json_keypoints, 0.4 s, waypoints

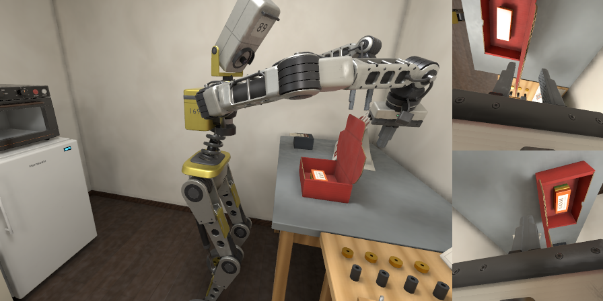R 563 -169 243, 0 37 -93, -100 -1 -1, 0. L 536 21 323, 0 -17 -98, 100 1 0, 40. Base. Camera 279 -882 418, -25 91 -32, 96 27 2
{"right": {"points": [562.6, -213.8, 354.4, 572.6, -168.9, 243.1, 552.6, -169.1, 243.0]}, "left": {"points": [535.7, 41.9, 441.4, 565.8, 21.4, 323.2, 505.9, 20.7, 323.3]}, "base": [0.0, 0.0, 0.000]}

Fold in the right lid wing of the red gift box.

{"right": {"points": [559.1, -216.0, 304.8, 569.1, -171.2, 193.5, 549.1, -171.5, 193.3]}, "left": {"points": [528.7, 43.2, 393.1, 559.0, 22.2, 275.0, 499.1, 21.3, 275.0]}}
